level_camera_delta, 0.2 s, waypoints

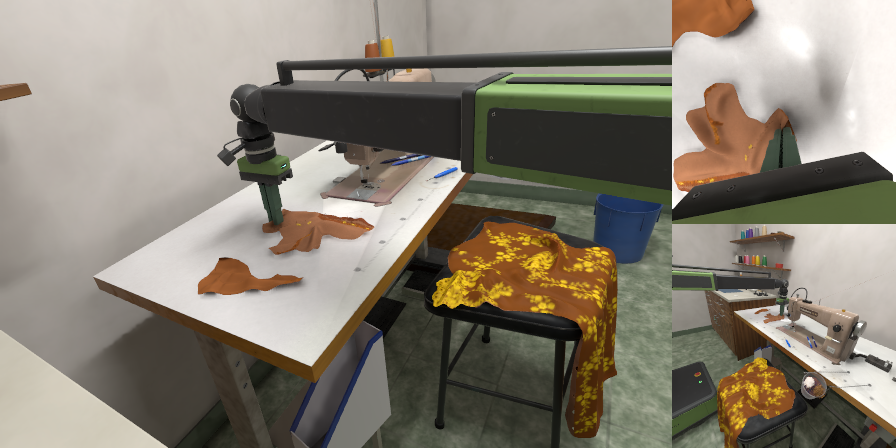R -192 396 813, 0 100 0, -84 0 54, 2. Camera 1175, -6 47 88, 99 14 0

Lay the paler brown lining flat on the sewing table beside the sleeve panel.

R500501500500500500499
